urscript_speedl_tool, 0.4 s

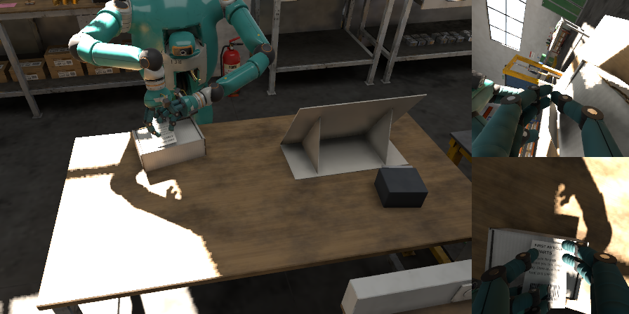R -245 755 1004, 6 98 -20, -82 -6 -57, 35, tips 0 -27 145, 12 26 147, -12 26 147. L -270 763 1077, -80 9 -59, -13 94 32, 0, tips 0 8 145, 12 -5 145, -12 -5 147. Base. Camera 902, 0 66 75, 100 0 0

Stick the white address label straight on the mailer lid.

speedl(in_tool([-0.039, -0.012, 0.056, 0.00, 0.00, 0.00]), a=5) # right
rq_move(182) # right
set_thumb([0.000, 0.000, 0.000]) # right
set_index([0.000, 0.000, 0.000]) # right
set_middle([0.000, 0.000, 0.000]) # right
speedl(in_tool([-0.008, 0.011, 0.001, 0.00, 0.00, 0.00]), a=5) # left
rq_move(254) # left
set_thumb([0.000, 0.000, 0.000]) # left
set_index([0.000, 0.000, 0.000]) # left
set_middle([0.000, 0.000, 0.000]) # left
set_base([0.000, 0.000, 0.000])
